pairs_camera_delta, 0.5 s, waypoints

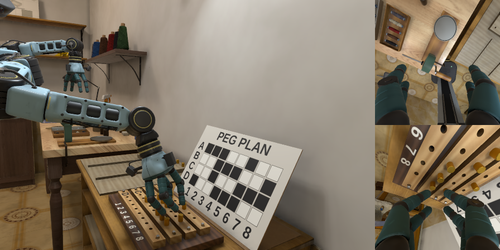R -39 197 638, 37 93 -3, 39 -13 91, 23, tips 18 -20 131, 19 19 131, -19 19 131, -19 -19 131. L -573 -182 1326, -4 99 15, 84 12 -54, 112, tips 19 66 131, 19 -66 131, -19 -66 131, -19 66 131. Base. Camera 383, 4 -99 -15

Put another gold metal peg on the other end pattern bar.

R: position x=-18 y=-48 z=+198 rotation rx=+0.9 ry=-21.0 rz=-3.2 grip=+1 thumb thumb_x=+0 thumb_y=+0 thumb_z=+0 index index_x=+0 index_y=+1 index_z=+0 middle middle_x=+0 middle_y=+0 middle_z=+0 ring ring_x=+0 ring_y=+0 ring_z=+0 | L: position x=+0 y=+0 z=+0 rotation rx=-0.1 ry=+0.0 rz=+0.0 | base forward=+0 left=+0 turn_left=+0.0
